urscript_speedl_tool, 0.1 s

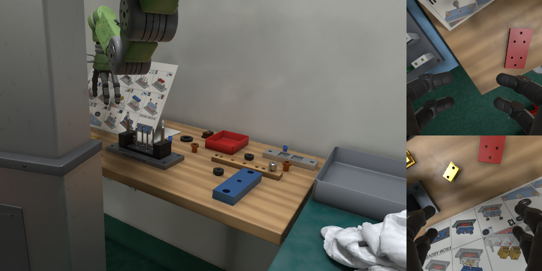R -330 243 1092, 0 100 0, -57 0 82, 110, tips 18 -61 147, 18 64 147, -18 65 147, -18 -64 147. L -561 236 1140, 0 100 0, 44 0 -90, 54, tips 18 35 135, 18 -35 135, -18 -35 134, -18 35 135. Base. Camera 388, 2 32 95, 100 -7 0

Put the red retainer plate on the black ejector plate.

speedl(in_tool([-0.133, -0.169, -0.060, -0.02, -0.04, -0.18]), a=5) # right
rq_move(59) # right
set_thumb([0.000, 0.017, -0.002]) # right
set_index([0.000, -0.049, 0.000]) # right
set_middle([0.000, -0.044, 0.000]) # right
set_ring([0.000, 0.049, 0.000]) # right
speedl(in_tool([0.051, 0.147, 0.116, 0.00, 0.00, 0.00]), a=5) # left
rq_move(145) # left
set_thumb([0.000, 0.000, 0.000]) # left
set_index([0.000, 0.000, 0.000]) # left
set_middle([0.000, 0.000, 0.000]) # left
set_ring([0.000, 0.000, 0.000]) # left
set_base([0.000, 0.000, 0.00])
